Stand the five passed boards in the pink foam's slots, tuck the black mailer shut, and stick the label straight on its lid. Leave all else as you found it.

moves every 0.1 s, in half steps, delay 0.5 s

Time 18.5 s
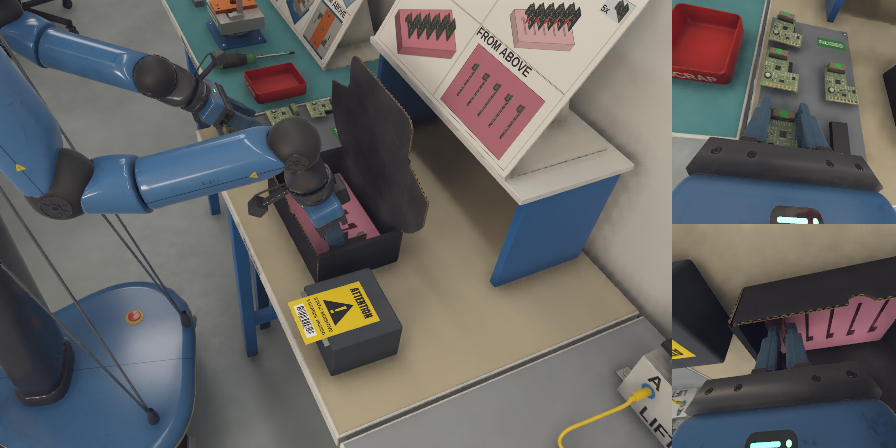C546 R510683418528595512459500591012e415640401 L468691507572563529537500407037e350639512

R462466548529500513500 L538452450470498488500
R460466549530500514500 L538456447469498487500
R458466550532500515500 L541462444469500487500
R460466549531500513500 L545470437469500487500
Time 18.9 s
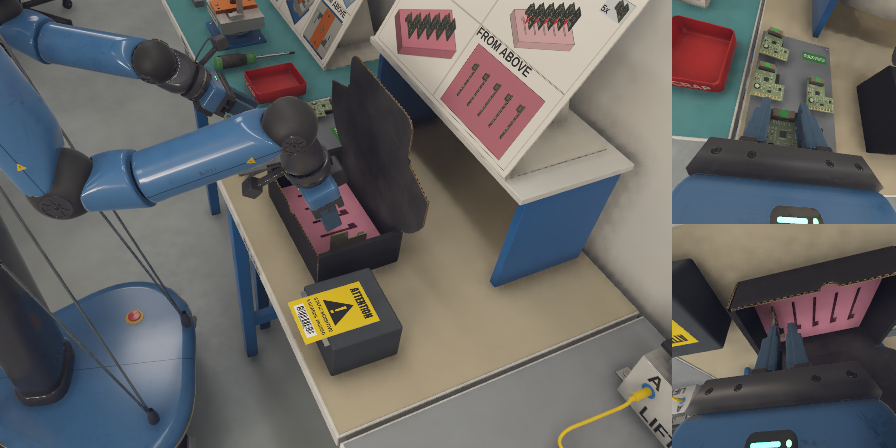C546 R506673423524594522459489591012e415640401 L472681501575562522537487408037e351640512

R460466549531500513500 L549478433469498487500
R462466548532500515500 L551482432471498487500
R465470547531498513500 L547484434471498487500
R470478542531498513500 L539486445475500490500
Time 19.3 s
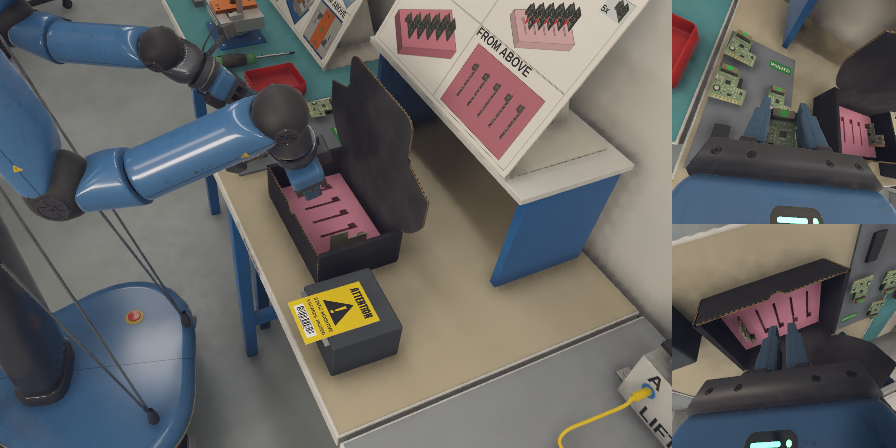C546 R497666434514589543462465585012e413641400 L481671489581558508536462415037e358641511

R475486539529500513500 L528490462483500493500
R482492531523500511500 L514494479491500496500
R488498521517500507500
R495500512511500504500
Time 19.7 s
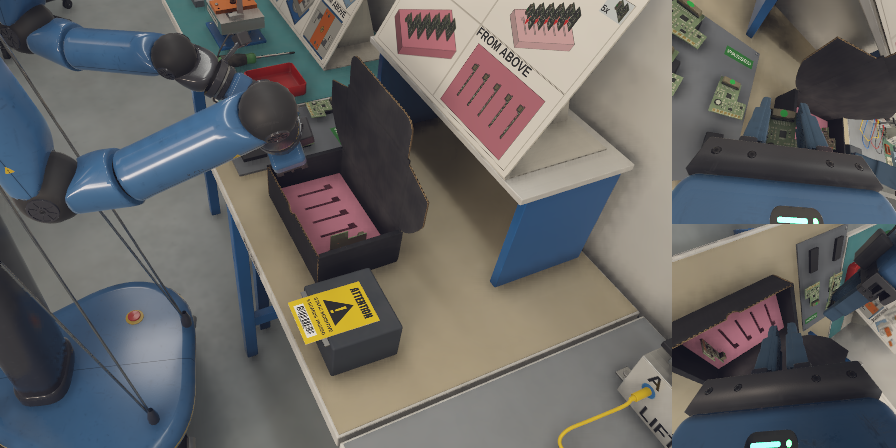C546 R488659444506578563466442574012e410641400 L492667474586551498533441427037e368643508

R497500504505500502500 L500500500
hold
hold
hold
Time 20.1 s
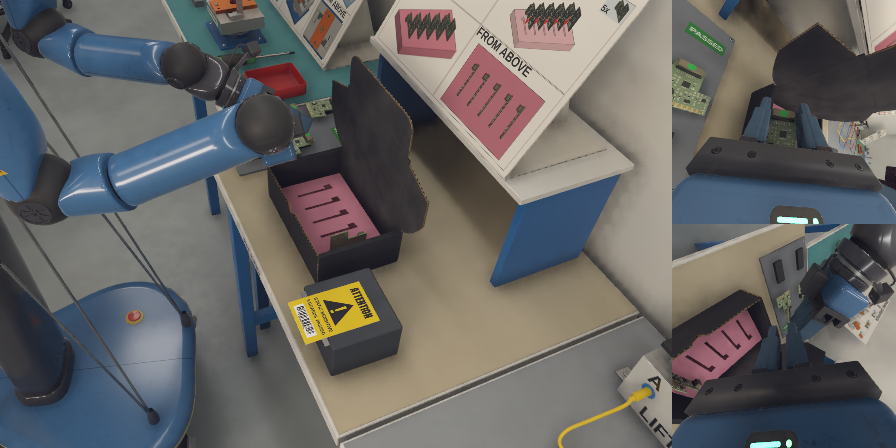C546 R484657451500566576472428563012e408642399 L496666469588547493530433432037e372643506

R500502504
R500506509
R499512516500502500500
R498516519
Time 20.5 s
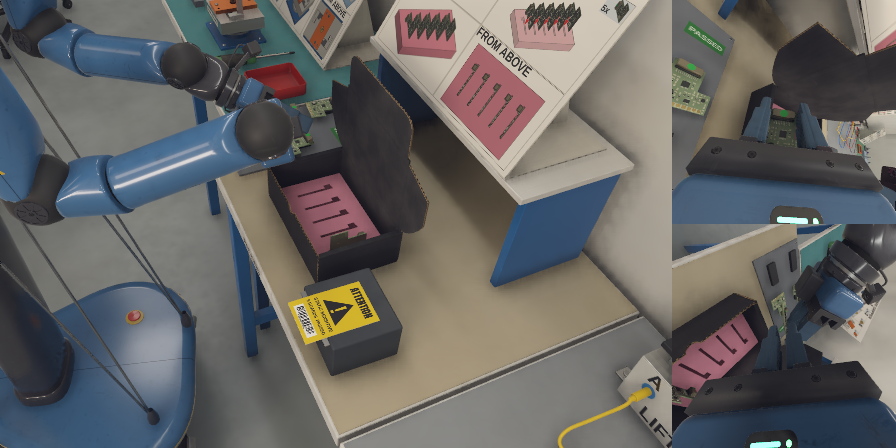C546 R484657452499564577472426561012e408642399 L496666469588547493530434432037e372643506

R499518521
R499516521
R499512516
R501508511
R501506506
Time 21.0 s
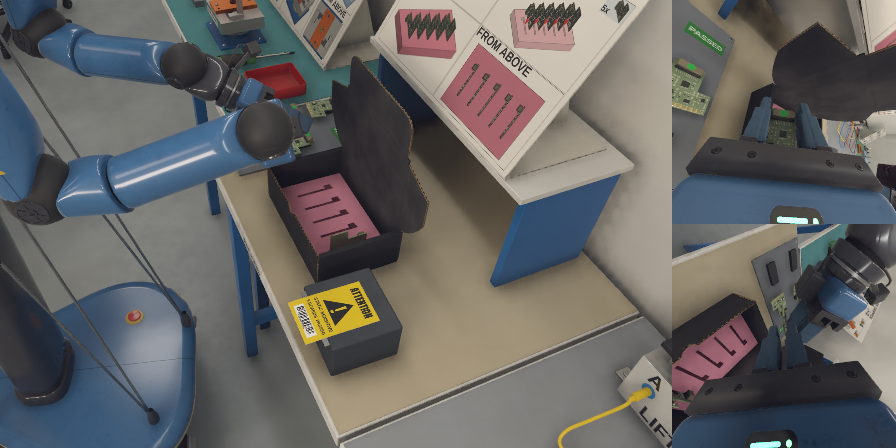C546 R484659454500564577473426561012e407642400 L496666469588547493530434432037e372643506

hold
hold
R499498498500500500488
hold
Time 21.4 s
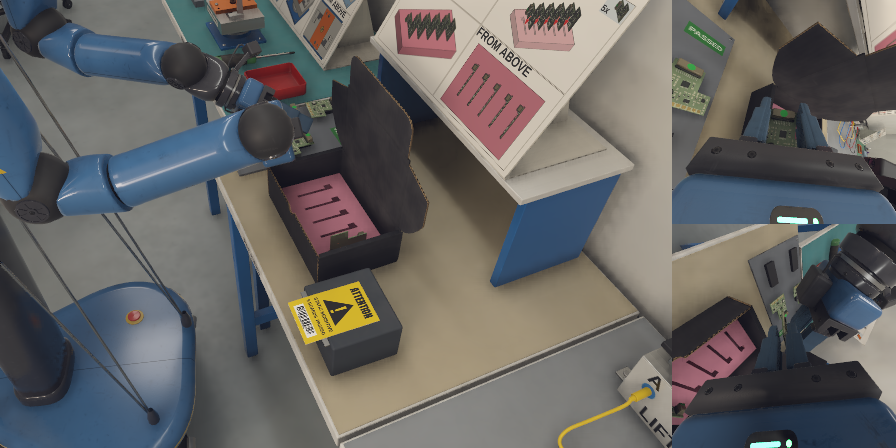C546 R484662458500564577473426561012e407642400 L496666469588547493530434432037e372643506

hold
hold
hold
hold
L500498500499500498515
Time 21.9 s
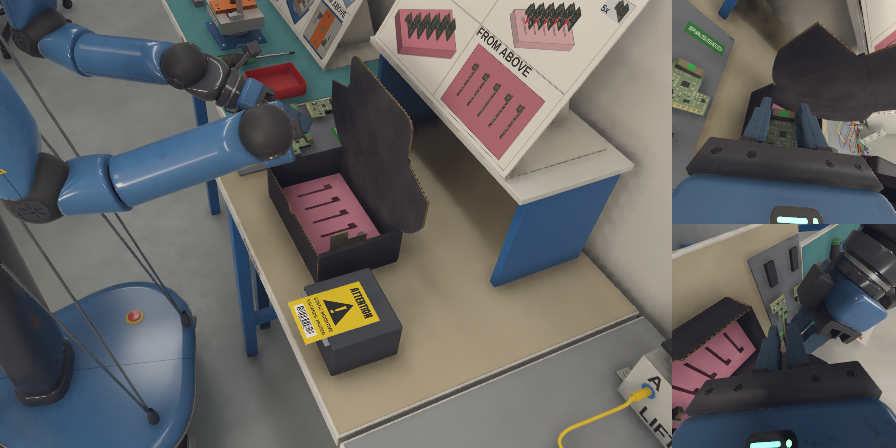C546 R484662459500564577473426561012e407642400 L496666469588547493530434432037e372643506

hold
R500500500501500502500 L498498501
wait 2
L500500500500500500500
L498498501
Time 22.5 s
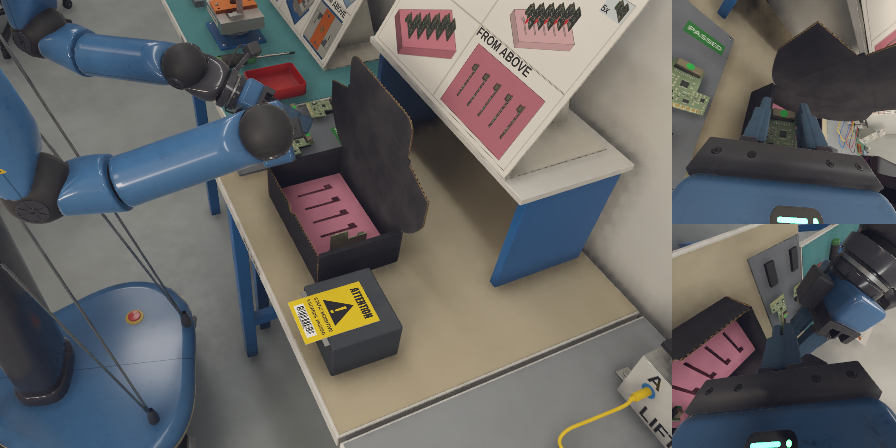C546 R484662459500564577472426561002e407642400 L496666469588547493530433432037e372643506

R500500500 L496492506
R501502497 L493486513500500500506
R504504494497500499500 L488484521504500503500
R507506487492500497500 L487486529509500504500
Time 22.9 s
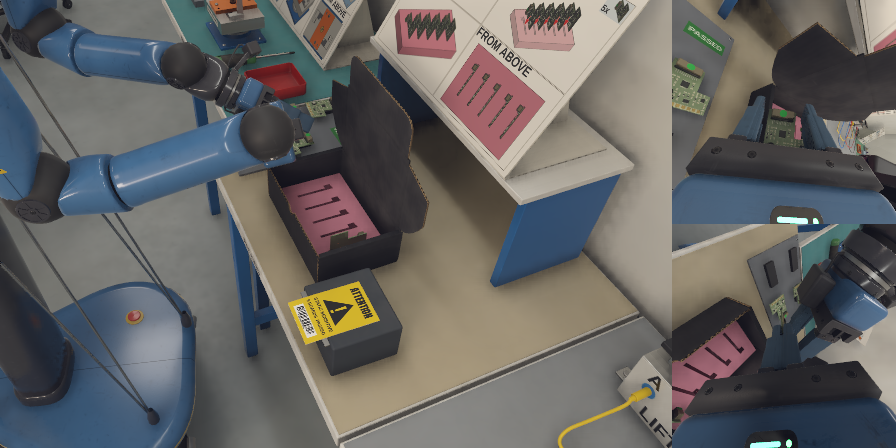C546 R484663459499563577473425561002e407642400 L496665469588547493530433432052e371643506

R514508479483500493500 L494498532517500507500
R521510471477500489500 L501514533523500511500
R526510467470500486500 L505522533528500511500
R529510463466500486500 L505526533530500512500
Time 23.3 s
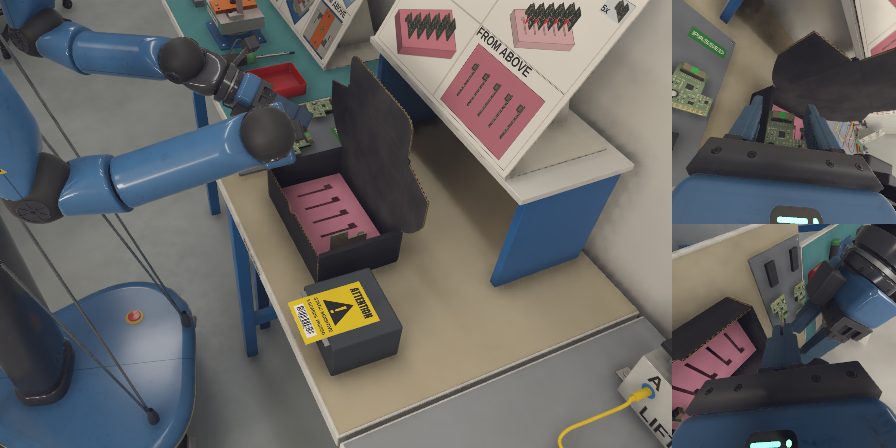C546 R484663458500564577473426561002e407642400 L494663472588548494531434431058e370643507

R528510462466500486500 L505526533531500513500
R528508462466500486500 L505526533530500514500
R530508461466500486500 L505526533530500514500
R530508461466500486500 L505526533530500512500
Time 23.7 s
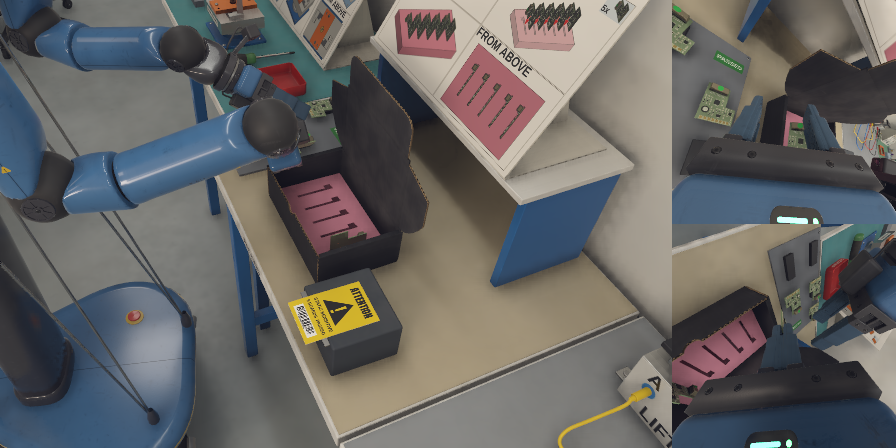C546 R488665452505576565468439573002e409642401 L494665479584554502535449421058e370643506

R528508462465500484500 L503532532529500513500
R528506462467500483500 L504536531526500512500
R528510462470500486500 L504542530521500510500
R526518462475500490500 L501546524514500506500
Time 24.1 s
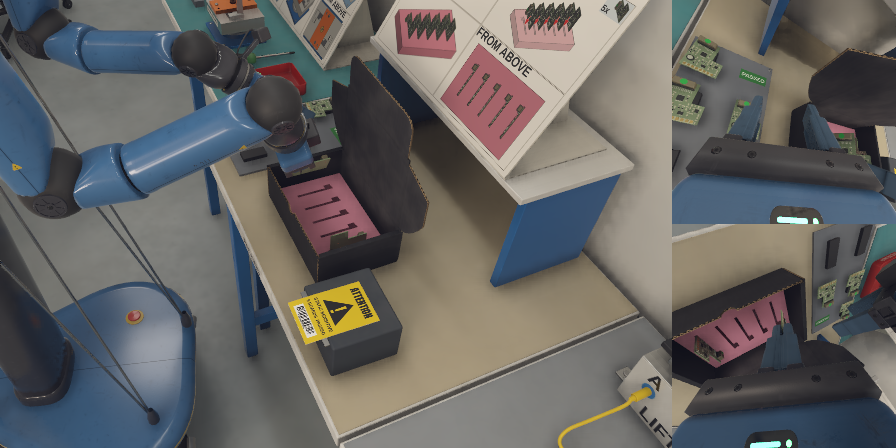C546 R495667443514589543462464585002e413641402 L495671486578561515538473412058e374643505

R521530462483500493500 L500540518511500504500
R518536464491500496500 L499528512506500504500
R512532474 L498512505
R505522484
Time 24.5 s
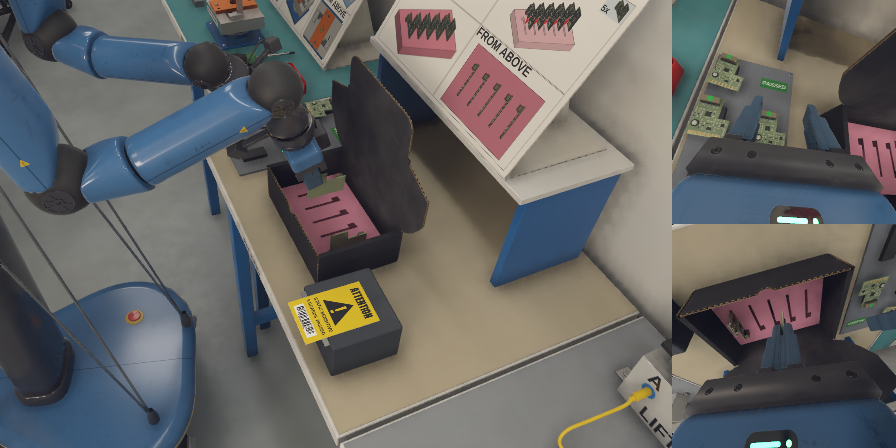C546 R501670435525595521459491591002e414640404 L496680494573563527540494408058e378643504

R503512492
L500500500
hold
hold
